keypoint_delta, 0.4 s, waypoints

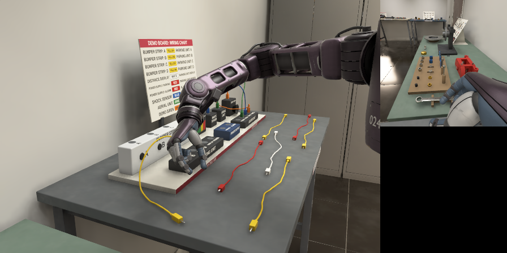R 11 264 645, 40 79 -47, -78 3 -63, 15, tips 13 20 104, 13 59 105, 5 36 62, -8 33 55, -18 33 50. Base. Camera 396, 0 26 97, 100 1 0

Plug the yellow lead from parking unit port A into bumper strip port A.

R451555530504499502497499496t500500500i500500500m499500500r500500499l500500500 B500500500
